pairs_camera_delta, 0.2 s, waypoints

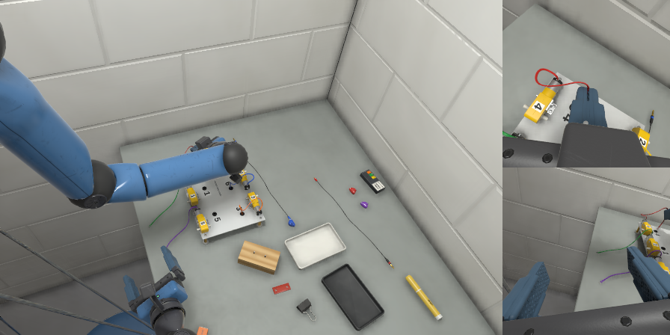R -233 225 895, -46 -50 73, 79 -61 8, 94. L -156 -46 1132, -50 -11 86, 74 -58 35, 1. Base. Camera 983, 8 -61 -79

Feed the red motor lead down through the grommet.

L: position x=+0 y=+0 z=+3 grip=-1 | base forward=+0 left=+0 turn_left=+0.0
